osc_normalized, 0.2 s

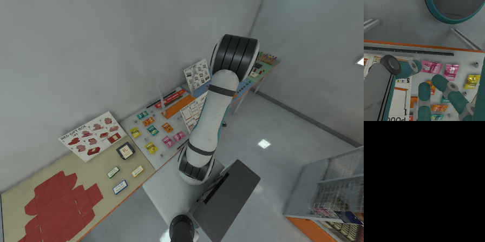R 220 -338 366, 5 8 -100, 72 68 9, 22, tips 0 -19 147, 112 -36 130, 11 15 146, -11 15 146, -112 -36 130. Base. Camera -7 135 1140, 42 -39 -82, -68 -73 0

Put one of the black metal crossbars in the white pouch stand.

[-0.001, 0.007, -0.109, 0.000, 0.000, 0.000, 0.72, 0.000, 0.000, 0.000, 0.000, 0.000, 0.000, 0.000, 0.000, 0.000, 0.000, 0.000, 0.000, 0.000, 0.000, 0.000, 0.000, 0.000, 0.000]
